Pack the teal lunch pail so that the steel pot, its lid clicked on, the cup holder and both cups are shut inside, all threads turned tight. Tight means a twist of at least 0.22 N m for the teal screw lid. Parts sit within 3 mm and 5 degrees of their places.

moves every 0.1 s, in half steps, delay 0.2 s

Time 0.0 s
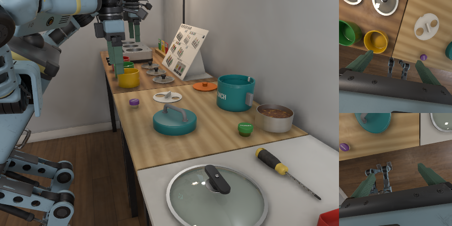C525 R460547425500600499536499407110e415507364 L456546552500600500536500407110e390519579

hold
R500494500 L500494498e506510503
R498480500e494480501 L498480498e519518506
R498466500e490462501 L498464500e520510502
R498454500e490454503 L498452500e511484495
R500448498e493452505 L500448498e501462490
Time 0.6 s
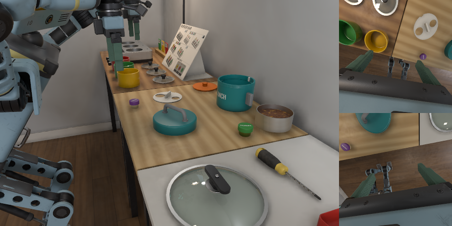C525 R460543425500600499536499407110e414505364 L456542552501600500536499407110e392521580

R500450498500500498500e493454505 L500452500e497456488
R500460500e494458503 L502460500e497460492
R502462502500500500500e496458504 L502462500e497460492
R502462502e498458504 L502464500e495460495
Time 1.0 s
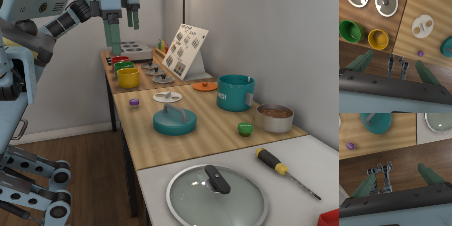C525 R460534424501600499536499407110e412494365 L456532552501600500536499407110e393514578

R502472500e500462500 L502474502e496466500
L502490502
R502500500500500502500
hold
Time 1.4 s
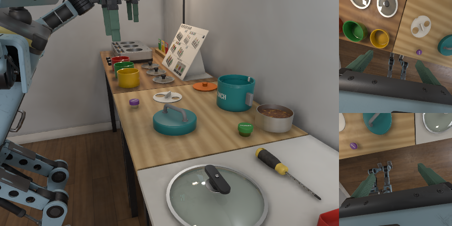C525 R460525425501600499536499407110e412485365 L456524552500600500536499407110e393505576

hold
R498498500
hold
B504498494
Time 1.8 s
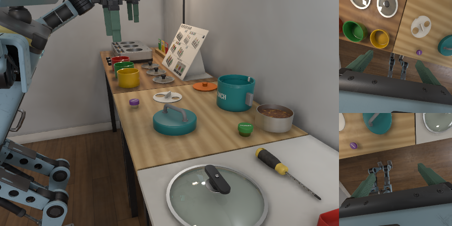C525 R460526425500600500536500407110e412485366 L457525552500600500536500407110e393505576

B511495483
B519491469
B526486457
B533482447
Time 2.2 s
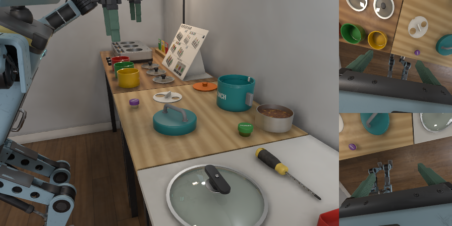C525 R461525420500600499532499405110e412485364 L462524548501600499532499405110e397505575

B538479438
B541478432
B543476428
B544475427
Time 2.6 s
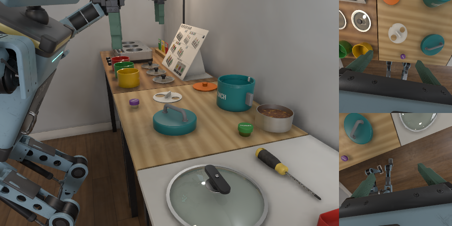C525 R469526397500600500516500401110e411485351 L492525522500600499516499401110e429505562

B544476428
B541477431
B538479437
B533483446
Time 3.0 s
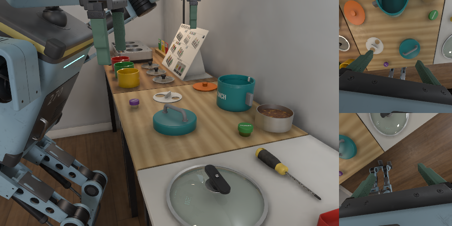C525 R473526368500600500496500400110e405485333 L519525487500600500496500400110e470505535

B527486456
B519490467
B512494480
hold
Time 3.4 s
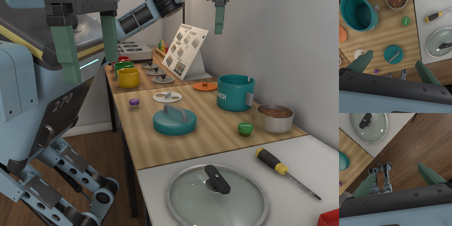C525 R471526342500600500478500403110e398485321 L538525450500600500478500403110e497505508

hold
hold
hold
hold
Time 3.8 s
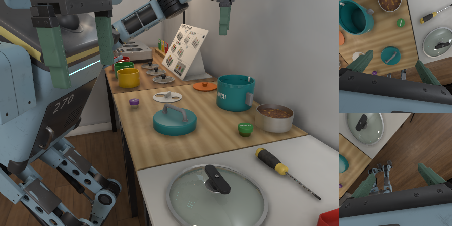C525 R469526339500600500475500403110e396485318 L539525446500600500475500403110e501505502

hold
hold
L500500504500500500460
L500502516500500500460
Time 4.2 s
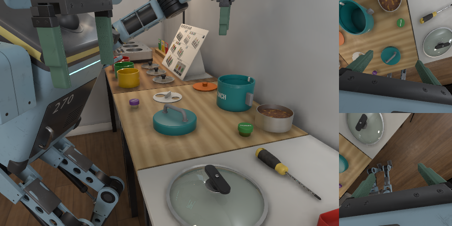C525 R469526339500600500475500403110e396485318 L540525445500600500475500403110e501505502

L500506536500500500460e494496539
L502516566500498500460e492498567
L502526590500498500472e492512588
L504536602500498500500e489526598
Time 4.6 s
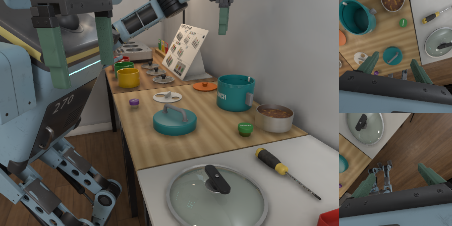C525 R470526339500600500475500403110e396485318 L540526451500600500476500403075e501505506

L504544606500496502500e485534596
L502546604e481538593
L502548604500496500500e476538587
L502550604500496500500e470538584
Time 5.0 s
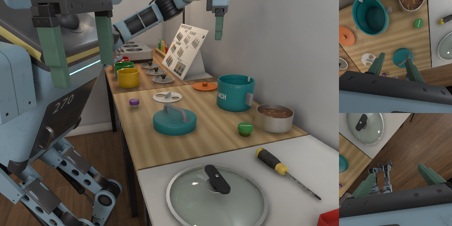C525 R470526339500600500475500403110e396485318 L541534474500600500478500402054e499510527

L504552602500496502500e468538574
L504552602
L502556602500496500500
L504556600
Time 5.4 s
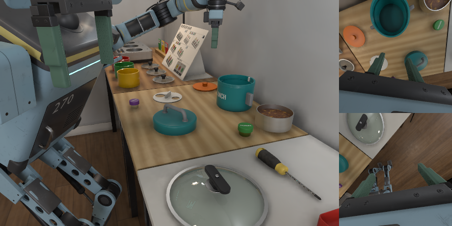C525 R469526339500600500475500403110e396485318 L541546497500600499481499402054e492519546

L503556598502496500500
L503560598502494500500
L503562598e457528543
L501564597500496500500
